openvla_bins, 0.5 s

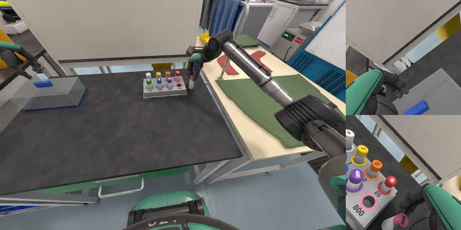R 103 -199 597, -2 63 78, -38 -72 58, 17, tips 15 30 124, 24 60 125, 6 62 125, -10 43 56, -22 42 51. L -572 -176 467, -2 61 79, 15 78 -61, 39, tips 15 -20 124, 24 -74 125, 7 -74 125, -10 -41 66, -21 -39 59. Base. Head -8 42. Camera 1248, 2 -62 -78

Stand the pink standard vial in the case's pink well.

119 108 100 128 128 128 5 128 128 128 128 128 128 128 128 128 128 128 128 128 128 128 128 128 128 128 128 128 105 128 128 128 128 128 128 128 128 128 128 128 128 128 128 128 128 128 128 128 128
